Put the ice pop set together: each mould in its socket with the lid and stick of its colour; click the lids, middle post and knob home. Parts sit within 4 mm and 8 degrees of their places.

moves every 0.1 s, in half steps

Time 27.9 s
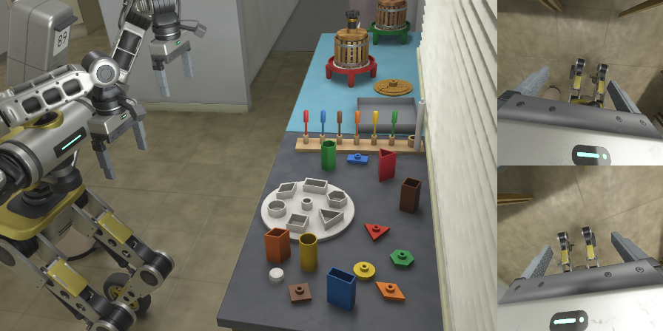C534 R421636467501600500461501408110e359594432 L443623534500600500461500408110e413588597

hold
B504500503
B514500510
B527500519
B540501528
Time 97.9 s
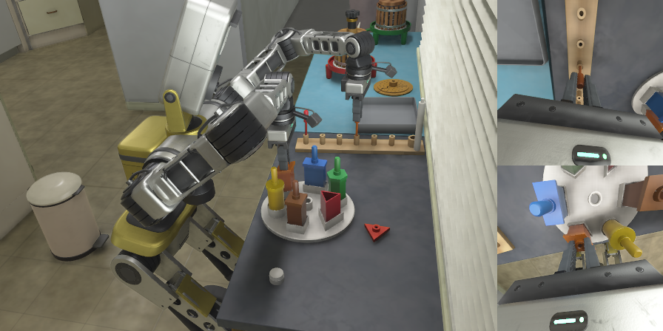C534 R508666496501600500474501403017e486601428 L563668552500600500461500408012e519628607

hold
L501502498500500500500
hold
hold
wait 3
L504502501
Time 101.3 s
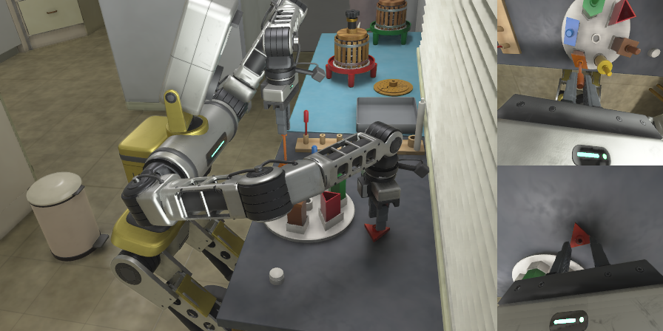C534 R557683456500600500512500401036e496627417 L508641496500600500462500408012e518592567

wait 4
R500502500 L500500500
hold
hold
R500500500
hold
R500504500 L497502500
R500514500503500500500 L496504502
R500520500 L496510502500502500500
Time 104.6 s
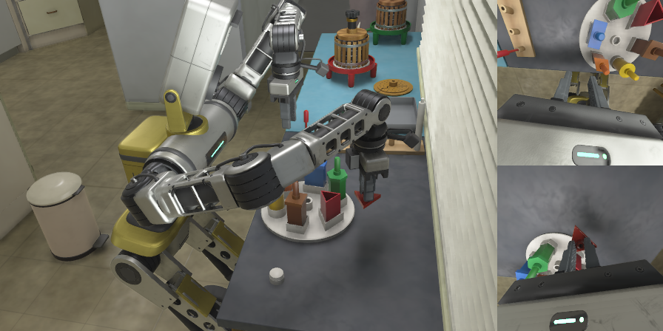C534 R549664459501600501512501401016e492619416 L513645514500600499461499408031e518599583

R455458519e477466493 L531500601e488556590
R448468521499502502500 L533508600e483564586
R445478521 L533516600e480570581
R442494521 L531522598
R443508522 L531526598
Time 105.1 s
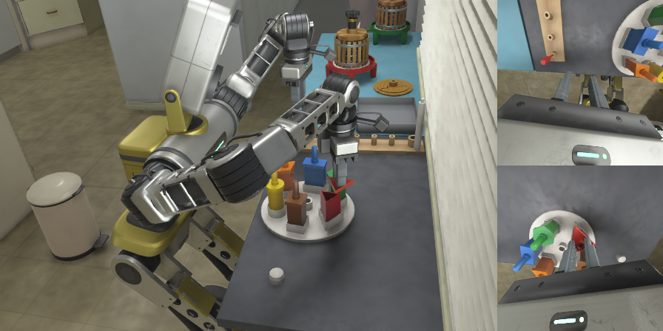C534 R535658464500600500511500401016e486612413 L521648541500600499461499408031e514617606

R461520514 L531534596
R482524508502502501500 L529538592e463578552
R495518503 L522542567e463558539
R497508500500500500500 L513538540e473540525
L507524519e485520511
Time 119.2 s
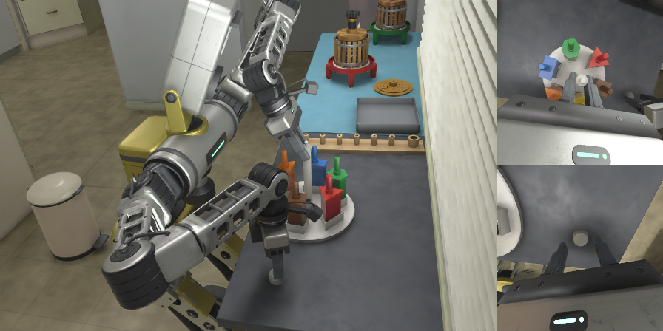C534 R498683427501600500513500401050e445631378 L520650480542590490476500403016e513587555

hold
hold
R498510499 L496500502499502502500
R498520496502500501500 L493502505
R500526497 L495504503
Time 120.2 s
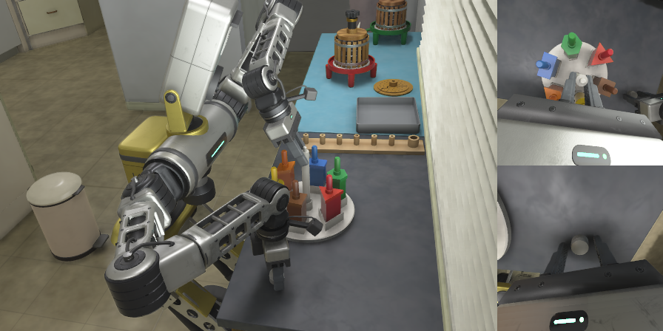C534 R498691427500600501513500401050e445635377 L519654481542590489475499403016e514588555

R500504500500502500460 L500528500
R500502500500500500460 L500526500
R500500500500500500490 L500524500
R500500500500500500490 L500528500
R501500498500500500490 L500530500
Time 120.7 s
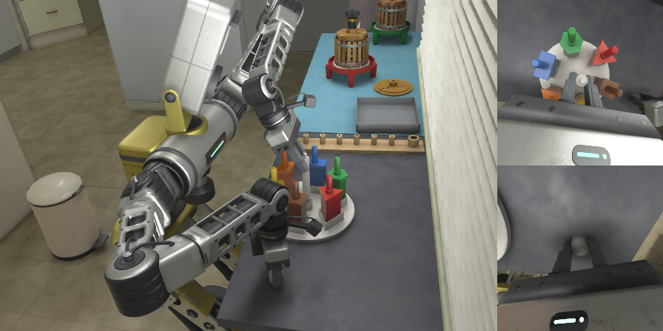C534 R497692427500600500512500401031e445635377 L519658481543590489476499403017e515588554

L500530500
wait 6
R504500498
hold
hold
hold
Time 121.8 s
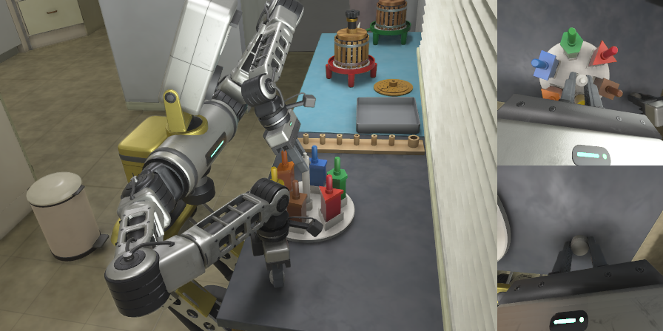C534 R498692427500600500512500401031e445635377 L519658481543589489476499403016e515588554

R500478500 L500514500e500500500
R502452501 L500502500500502506519
R505428507 L500500500
R508414515e515454516 L500494500499500502500
R512410532 L500474500
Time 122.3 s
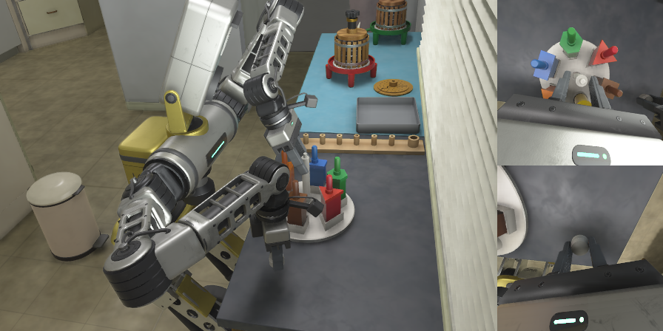C534 R499677428500600501512501401031e446629379 L519658481542590489475499403035e514588554

R517416544499500502500 L500450503
R522426557 L505430515502500507500
R524432563 L511422533504500511540
R528438569 L518436561504500517540e505512568
R531444574 L526456583506500521533e509524582
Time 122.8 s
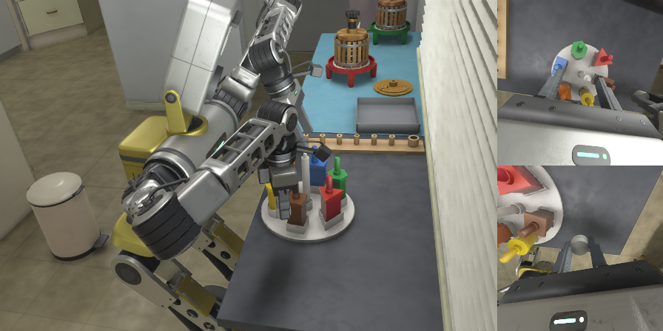C534 R505657444500600500512500401031e460615389 L522641488535593490475499403076e514589565

R532450579 L531474596506500521500
R532456579e548456563 L532486597506500521500
R533460581e546458569 L531494598506500521500
R534466585e548466573 L533500600509498521500
R536476587e548474576 L533510600509498521500
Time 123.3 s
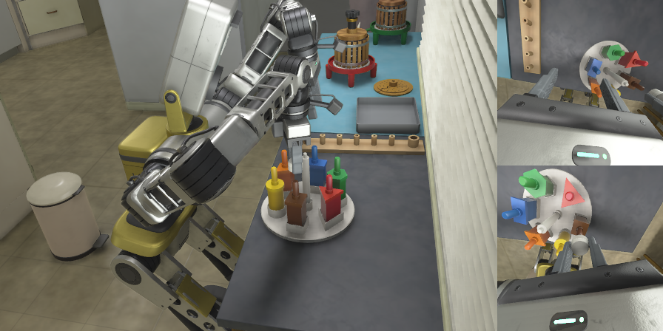C534 R513645466499600500512500401031e474603407 L530637515515599495476499403080e517601587

R534486583e544482575 L531518593507500519500
R527502566e534492556 L521526571506500518500
R519514543 L511530542505500515500
R508514518 L504520517503500508500
L500508506
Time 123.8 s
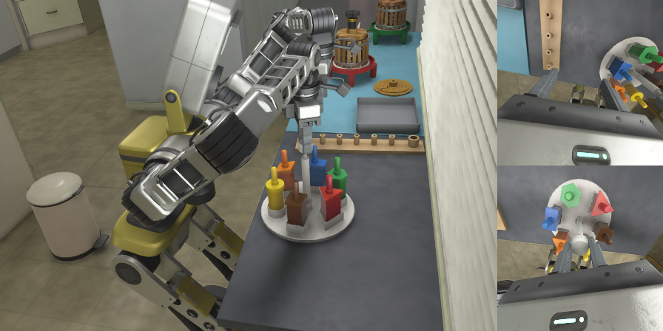C534 R520645481499600500512500401031e482601420 L535643531500600499475499403080e518611598

hold
R500500500
hold
R499506502
R499514502501498498500
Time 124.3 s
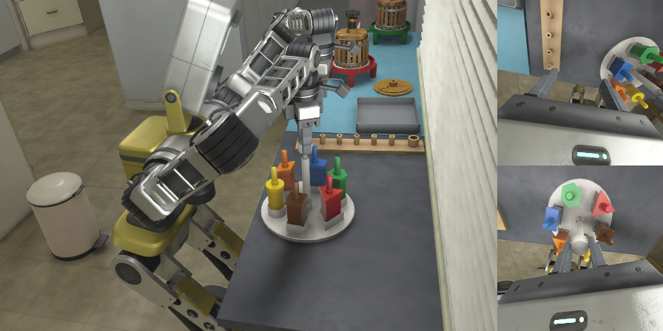C534 R519646481500600500512500401031e483601420 L535643531500600499476499403080e518611598

R500516500
R500514500500500500500
R500518500
R500524500
R500528500
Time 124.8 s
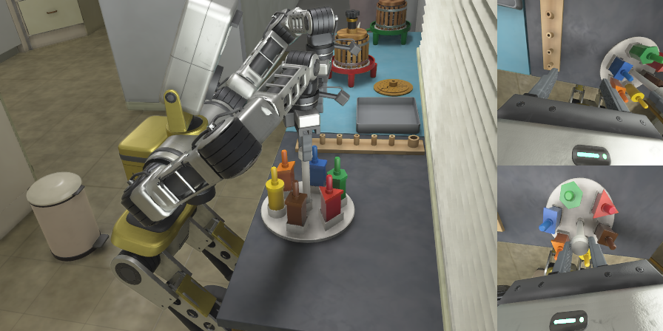C534 R519650481500600501512501401031e483603419 L535643531500600499476500403080e518611598

R500532500
R500534500 L503502500
hold
hold
hold
R501514498
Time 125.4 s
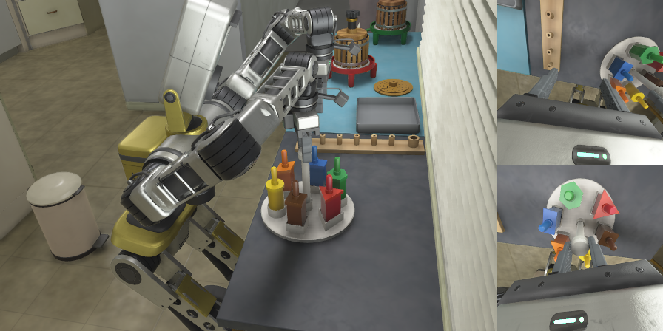C534 R519651481501600501512501401031e483604419 L535643531500600499476500403080e518611598

R501502498497498503519
R500500500
R502498501500500500500
hold
R500496500e495492503
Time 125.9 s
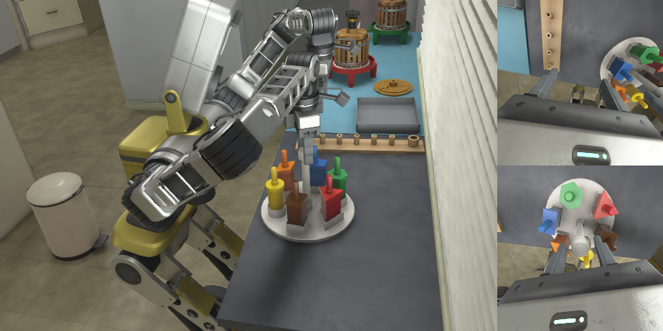C534 R520651481500600500513500401050e484604419 L535643531500600499476499403080e518611598

R500478500
R497456497500500500530
R491440479
R484434460
R477440441e461486466
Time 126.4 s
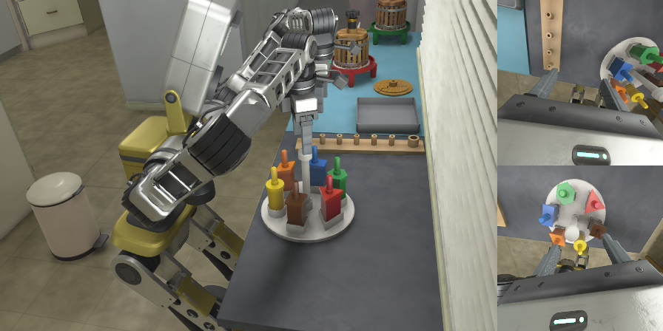C534 R518639477501600500513500401080e479600418 L535643531500600499476499403080e518611598

R474454427e456494454
R470468418e455504445
R469478417e447502446
R467490416e438500446
R469502417e442512447
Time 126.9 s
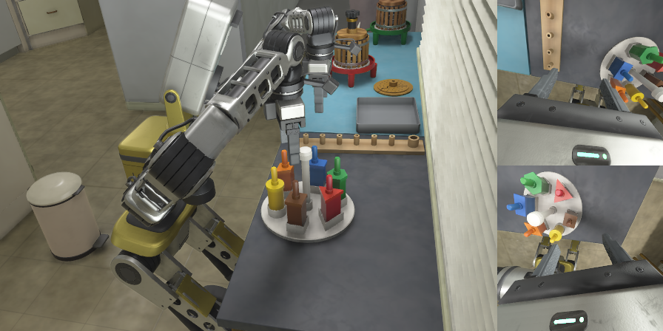C534 R510631455501600500513500401080e465600404 L535643531500600499476499403080e518611598

R479516439
R488526465
R495520485
hold
hold
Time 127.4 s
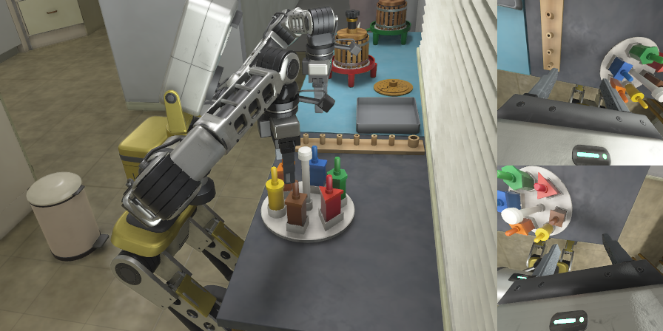C534 R506635446501600500513500401080e460604396 L535643531500600499476499403080e518611598

hold
hold
hold
hold
hold
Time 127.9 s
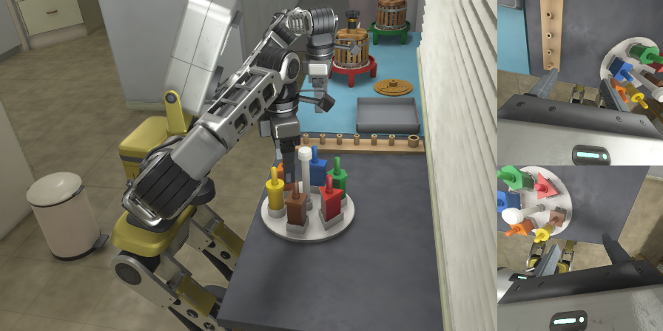C534 R506635446500600500513500401080e460604397 L535643531500600499476500403080e518611598

hold
hold
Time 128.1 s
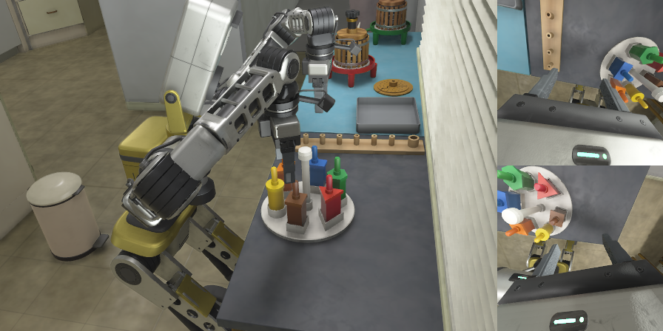C534 R506635446500600500513500401080e460604397 L535643531500600499476500403080e518611598

hold
hold
hold
hold
hold
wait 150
done
